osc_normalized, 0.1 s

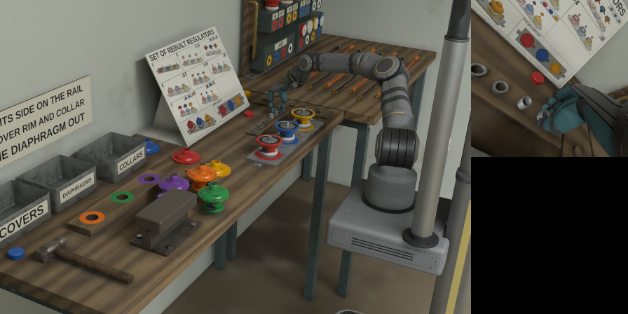R 539 -339 26, 0 0 -100, 98 -19 0, 10, tips 13 27 104, 20 50 105, 5 50 105. Base. Camera -240 1667 850, 38 -82 -42, -90 -44 4

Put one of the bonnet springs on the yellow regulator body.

[0.000, 0.000, 0.040, 0.000, 0.000, 0.000, 1.00, 0.000, 0.000, 0.000, 0.000, 0.000, 0.000, 0.000, 0.000, 0.000, 0.000, 0.000, 0.000]
